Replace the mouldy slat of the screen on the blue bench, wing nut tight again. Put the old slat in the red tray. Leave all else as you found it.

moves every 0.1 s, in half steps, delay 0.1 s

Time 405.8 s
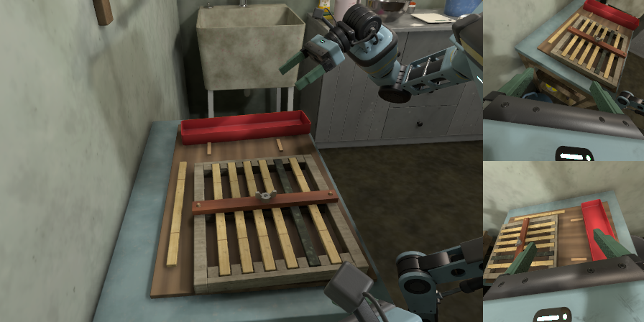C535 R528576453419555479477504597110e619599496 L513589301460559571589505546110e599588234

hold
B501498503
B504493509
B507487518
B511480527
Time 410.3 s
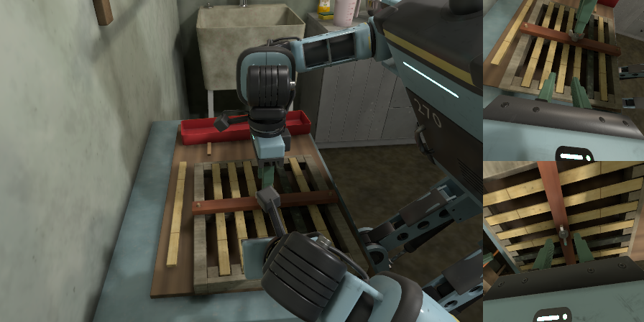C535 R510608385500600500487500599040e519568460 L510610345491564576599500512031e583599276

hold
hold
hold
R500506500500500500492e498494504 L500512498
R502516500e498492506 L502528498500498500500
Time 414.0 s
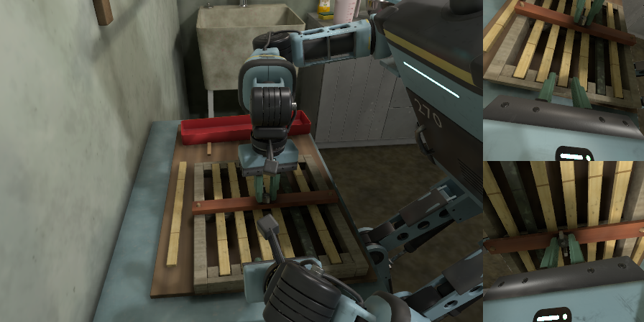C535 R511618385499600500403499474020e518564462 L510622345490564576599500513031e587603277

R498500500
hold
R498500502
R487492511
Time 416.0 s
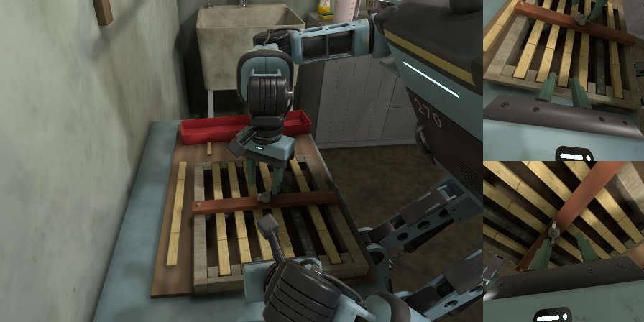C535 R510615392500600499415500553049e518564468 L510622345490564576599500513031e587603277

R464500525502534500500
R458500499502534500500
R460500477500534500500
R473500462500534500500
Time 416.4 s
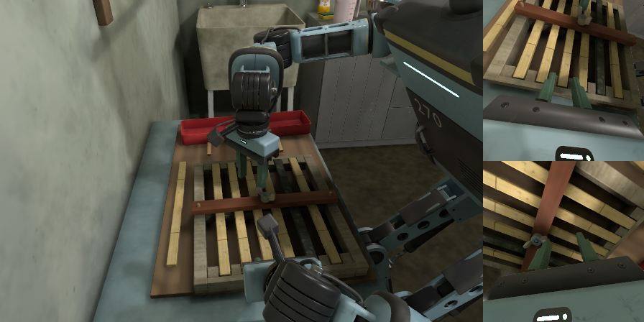C535 R503615395500600500432500573049e519564472 L510622345490564576599500513031e587603277

R491500457500534500500
R515500459500534502500
R536500469500534502500
R553500488500534500500
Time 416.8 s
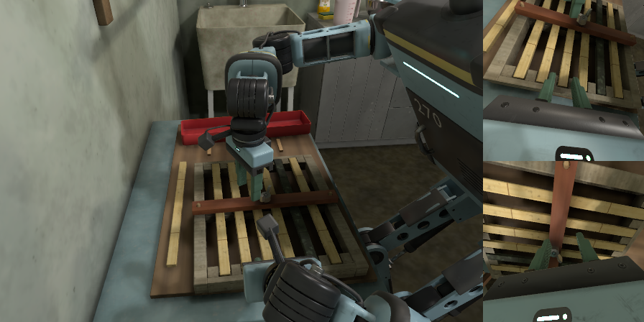C535 R503615387500600500453500588049e518565463 L510622345490564576599500513031e587603277

R559500510500534500500
R554500528500534500500
R543502539500534500500
R521502545500534498500
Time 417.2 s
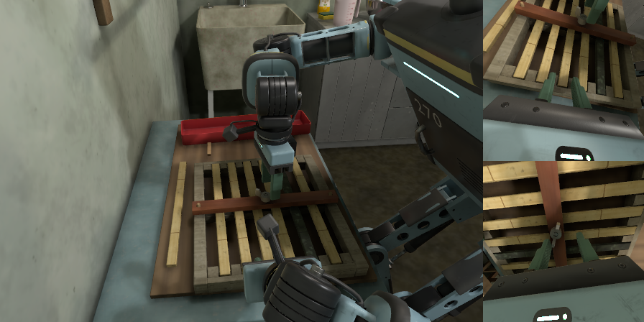C535 R515615390499600500478500598049e519567466 L510622345490564576599500513031e587603277

R499500544500534498500
R474500532502534500500
R457500517502534500500
R454500497500534500500
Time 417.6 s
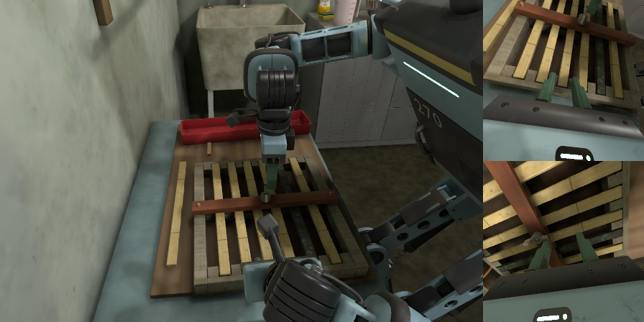C535 R513615398500600500504500600049e520568474 L510622345490564576599500513031e587603277

R459500481500534500500
R477500463500534500500
R497500454500534500500
R523500452500534502500
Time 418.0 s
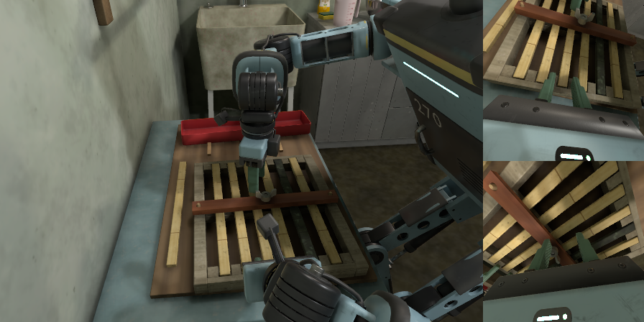C535 R507615393500600500530500595049e519568470 L510622345490564576599500513031e587603277

R545500459500534502500e498502466
R558500474500534500500
R559500490500534500500
R549500511500534500500
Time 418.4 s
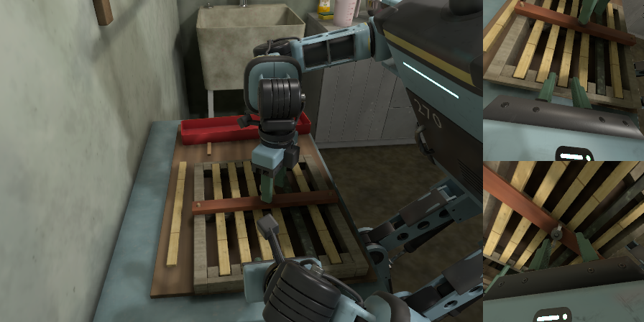C535 R517615386500600500554500584049e519569462 L510622345490564576599500513031e587603277

R534500528500534500500
R509500539500534498500
R487500541500534498500
R468500532500534500500
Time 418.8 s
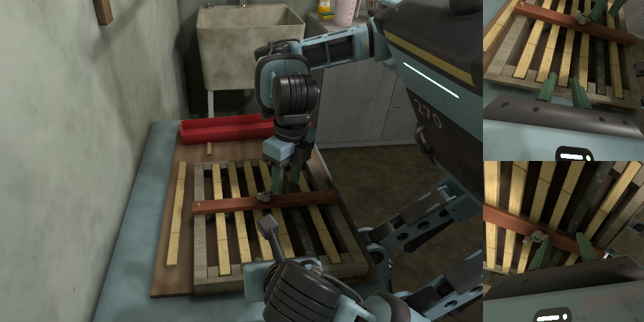C535 R522615392500600500574500567049e520572467 L510622345490564576599500513031e587603277

R461500521502532500500
R475494510502520500500
R490486499500506500487
R493484486
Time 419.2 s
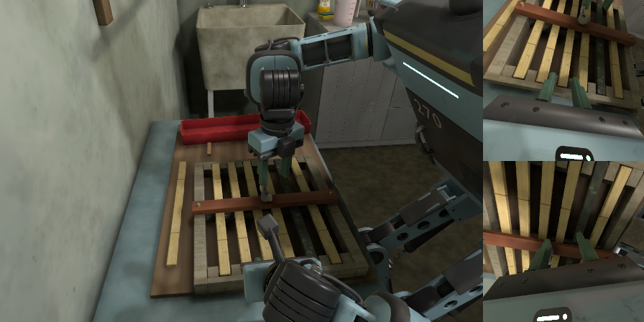C535 R516614396500600500585500552049e520571472 L510622345490564576599500513031e587603277

R488486475
R481490463
R479496457
R482500465
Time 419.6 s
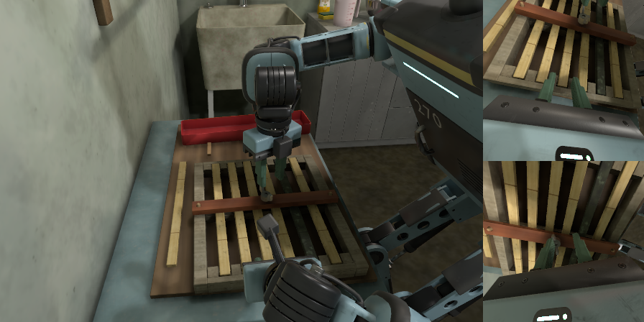C535 R513611390500600500585500552036e519569467 L510622345490564576599500513031e587603277

R488500477
R493500488
R496500494
hold
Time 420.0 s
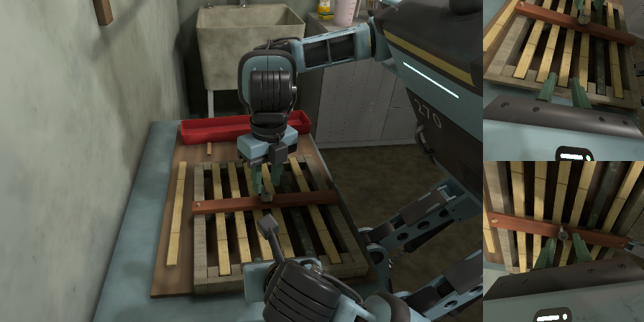C535 R511611385500600500585500552036e519569461 L510622345490564576599500513031e587603277

hold
hold
R500508500500500500496
R500516500
R500524500
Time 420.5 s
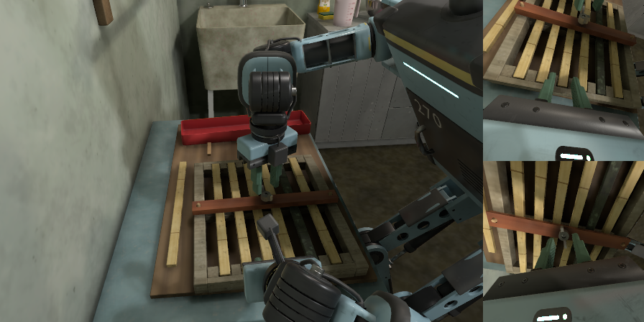C535 R511612385500600500585500553032e519569461 L510622345490564576599500513031e587603277

R498526500
R498524500
R500518498
hold
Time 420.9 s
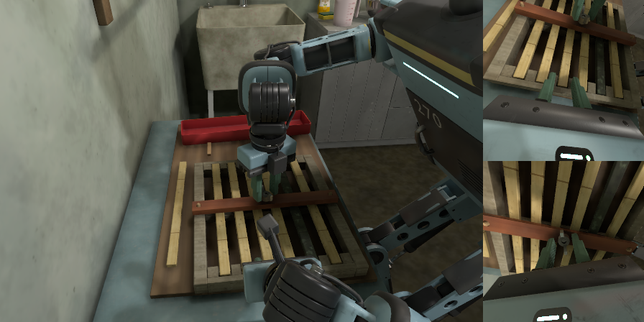C535 R511617385500600500585500553032e520571461 L510622345490564576599500513031e587603277

R500502500
R498500500500500500468
hold
hold
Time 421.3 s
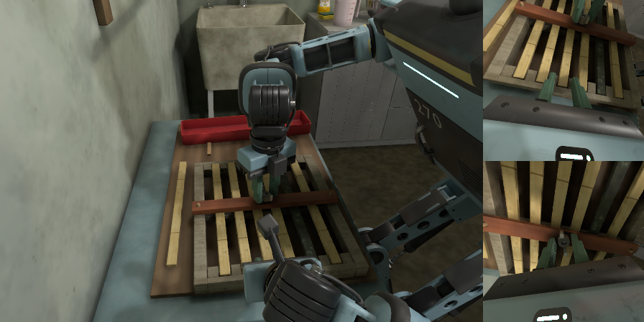C535 R511617385500600500585500553023e520572461 L510622345490564576599500513031e587603277

hold
R498500498500498500500
R498500498500484500500
R498500498500466500500
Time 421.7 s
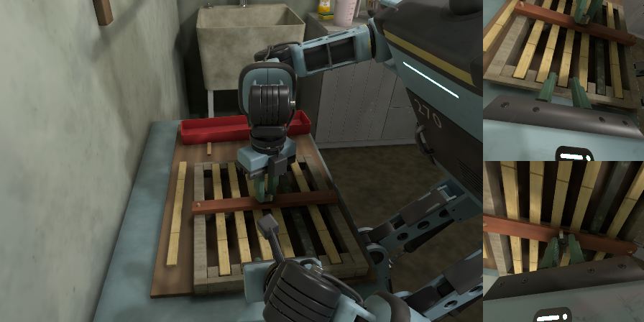C535 R511617385500600500584500554020e520572461 L510622345490564576599500513031e587603277

R498500498500440500500
R498500498500420500500
R498500498500414500500
R498500498500412498500
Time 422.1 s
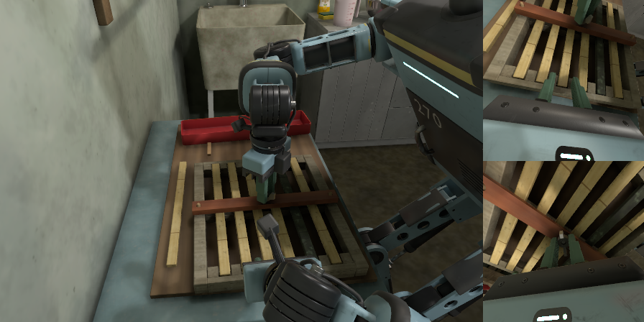C535 R511617385500600500549500587020e519570461 L510622345490564576599500513031e587603277

R498500498500410498500
R498498498500410498500
R498498498500410498500
R498498498500410498500e496478500
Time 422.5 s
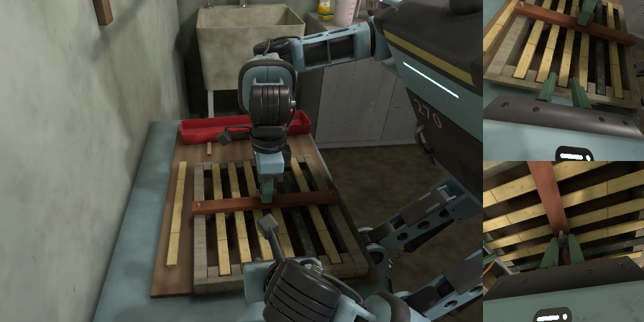C535 R511617385500600500475500597020e519568462 L510622345490564576599500513031e587603277

R498496498500410500500
R498496498500414500500
R498494498500432498500
R498494498500454500500
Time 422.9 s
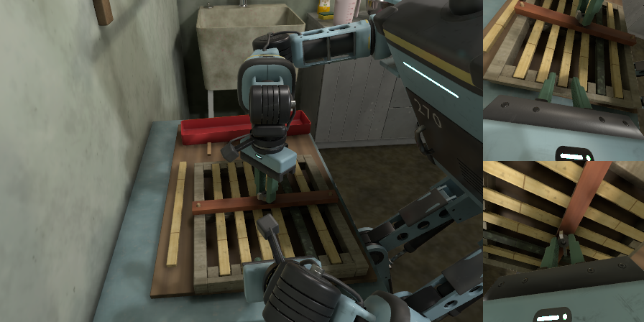C535 R511617385500600500428500569020e518565462 L510622345490564576599500513031e587603277

R498494498500476500500
hold
R498494498500498500500
hold
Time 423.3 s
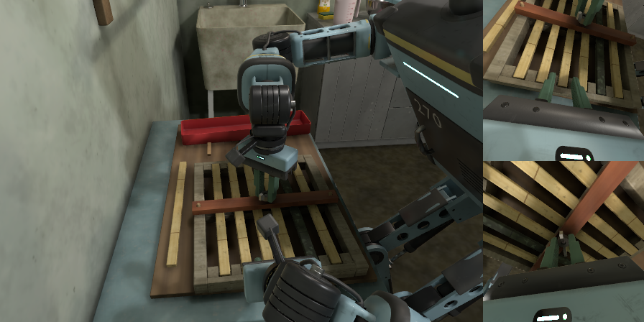C535 R511617385500600500418500557020e518564462 L510622345490564576599500513031e587603277

hold
R498494498500484500500
R498494498500464500500
R498494498500440498500
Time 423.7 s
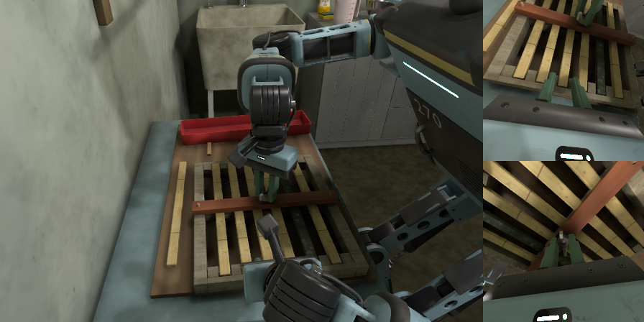C535 R511617385500600500413500549020e518564462 L510622345490564576599500513031e587603277

R498494498500422498500
R498494498500412498500
R498494500498410498500
R498494500500412498500
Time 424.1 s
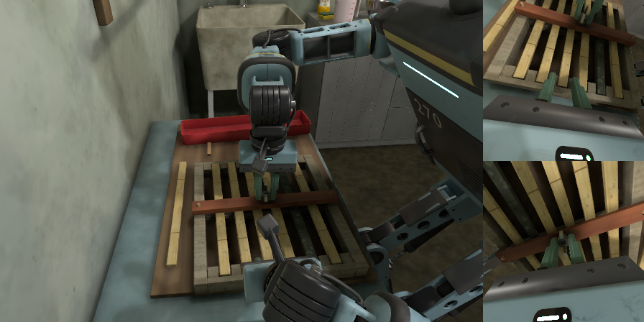C535 R511617385500600500400500491020e518563462 L510622345490564576599500513031e587603277

R498494500500412498500
R498494498500412498500
R498494500500416498500
R498494500500432498500
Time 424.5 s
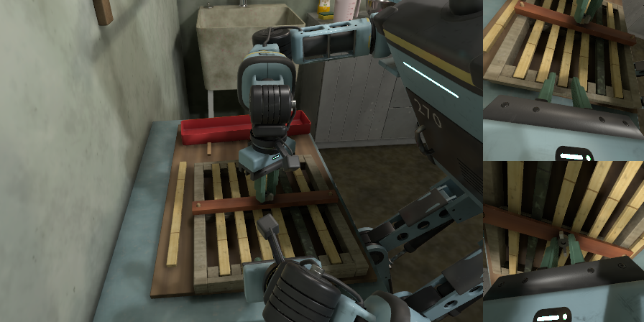C535 R511617385500600500427500432020e518561462 L510622345490564576599500513031e587603277

R498494500500452498500
R498494500502476498500
hold
R498494500500500500500
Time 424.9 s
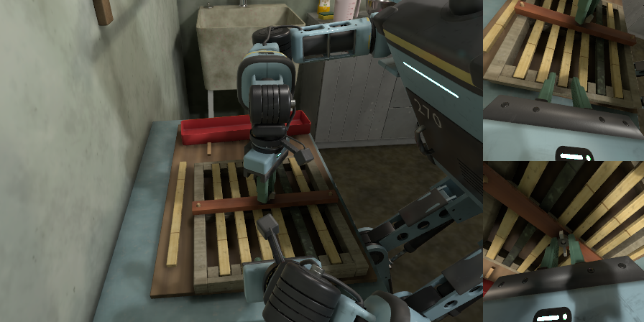C535 R511617385500600500451500413020e518561462 L510622345490564576599500513031e587603277

R498494500500500500500
hold
R498494500500498500500
R498494500500484500500
R498494500500466500500
R498494500502442500500
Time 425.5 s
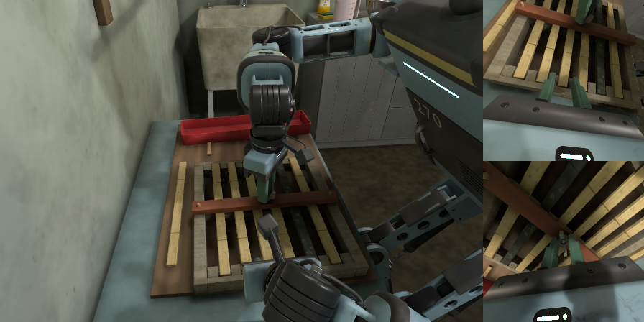C535 R511617385500600500456500410020e518561462 L510622345490564576599500513031e587603277

R498494500502420500500
R498494500500412498500
R498494500500410498500
R498494500502410500500e498482496
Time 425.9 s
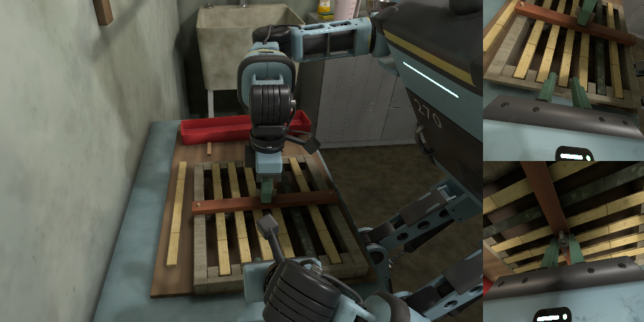C535 R511617385500600500508500400020e518560462 L510622345490564576599500513031e587603277

R498494500500412500500
R498494500500412500500
R498494500502416500500
R498494500502432500500
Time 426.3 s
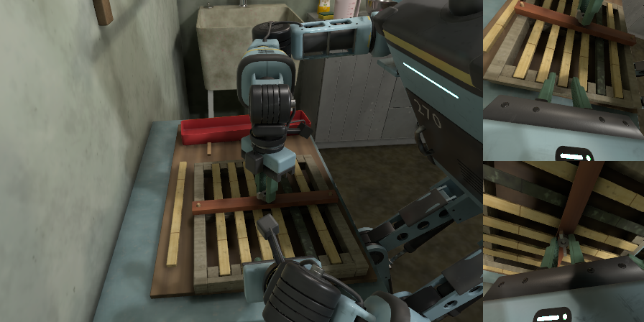C535 R511617385500600500569500428020e517558462 L510622345490564576599500513031e587603277

R498494500500452500500
R498494500500474500500
hold
hold
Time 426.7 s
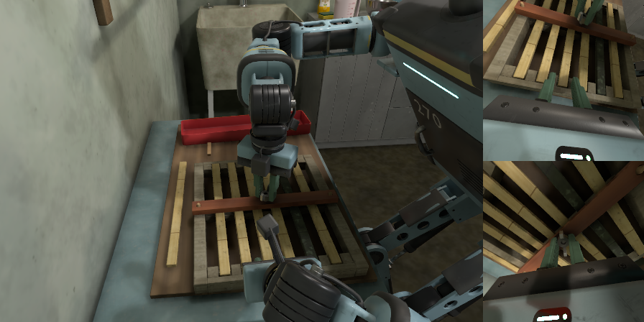C535 R511617385500600500591500459020e517558462 L510622345490564576599500513031e587603277

R498498500500502500526
R498500500500506500500
R500502500502524500500
R500504500502546500500
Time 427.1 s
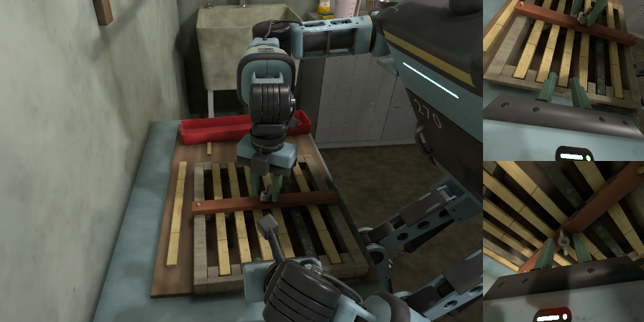C535 R511617385499600500591500458043e517557462 L510622345490564576599500513031e587603277

R500502500500572500500
R500502500500592500500
R500502500500600500500
R500502498500604500500
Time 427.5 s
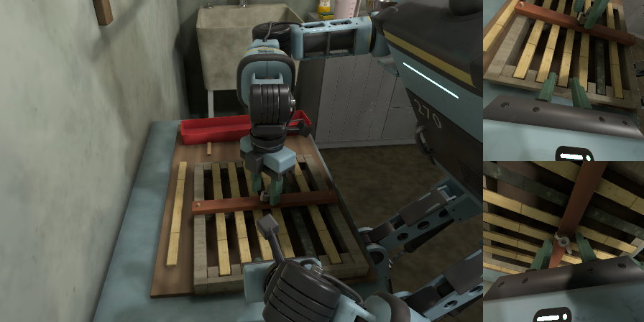C535 R511617385500600500558500419046e517559462 L510622345490564576599500513031e587603277

R498500500500602502500
R500500500500602502500
R500500500500602500500e500498500
R498502500500602500500
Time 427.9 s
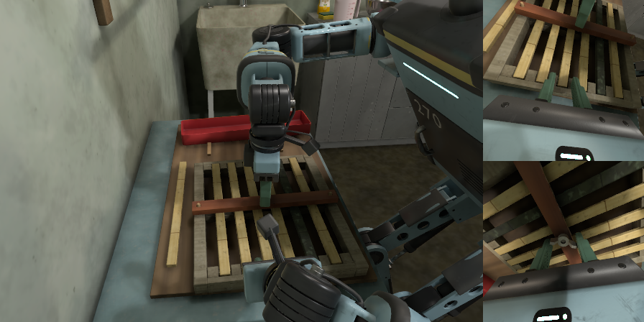C535 R511617385500600500484500401046e517560462 L510622345490564576599500513031e587603277

R498500498500600502500
R500502498500602502500
R500500498500602502500
R500500498500602500500
